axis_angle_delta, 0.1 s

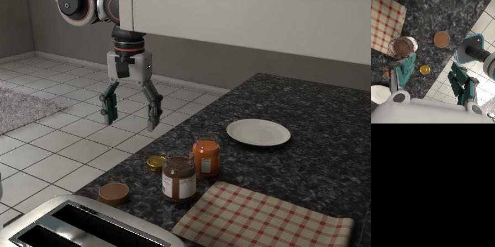R 532 -343 180, 0 0 -100, -86 51 0, 92. Camera 438 -1158 533, 24 88 -40, 97 -25 2

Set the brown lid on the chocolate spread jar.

position: -1.8 -1.2 -4.0; rotation: 0.00 0.00 1.00 23.5
